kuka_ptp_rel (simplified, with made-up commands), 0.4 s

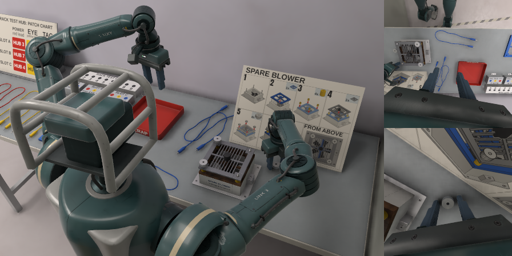R joints 93 17 -110 57 -77 75 -20, 594 -138 18, 0 1 -100, 85 -53 0, 42. L joints 147 41 -117 95 -48 100 -132, 397 209 354, 1 -1 -100, 0 100 -1, 42. Torso joints 365. Base. Camera -224 -486 968, 56 50 -66, 62 -78 -7

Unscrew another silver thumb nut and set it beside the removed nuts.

R: PTP_REL {A1 6.98, A2 0.58, A3 1.07, A4 2.29, A5 3.17, A6 5.85, A7 25.17}
L: PTP_REL {A1 -0.02, A2 -0.02, A3 0.00, A4 -0.06, A5 0.00, A6 0.01, A7 -0.03}
